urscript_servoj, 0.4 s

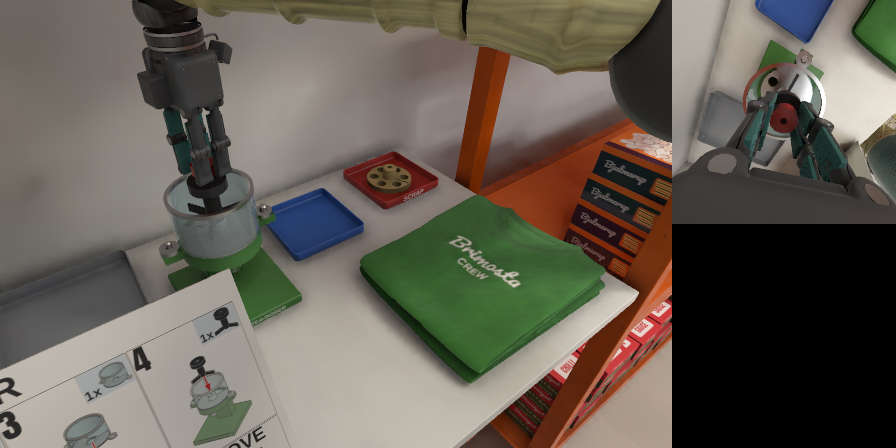R joints 134 3 47 58 147 88 105, 856 59 258, 0 1 -100, -93 -37 -1, 30. Torso joints 397. Base. Camera 314 109 558, 71 -32 -63, -43 -90 -2
servoj([2.3450, 0.0438, 0.8254, 1.0167, 2.5722, 1.5345, 1.8397])
rq_move(186)
set_torso([0.397])
set_base([0.000, 0.000, 0.0000])

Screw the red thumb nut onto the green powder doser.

servoj([2.3860, -0.0009, 0.7083, 1.0186, 2.6882, 1.5009, 2.4388])
rq_move(210)
set_base([0.000, 0.000, 0.0002])
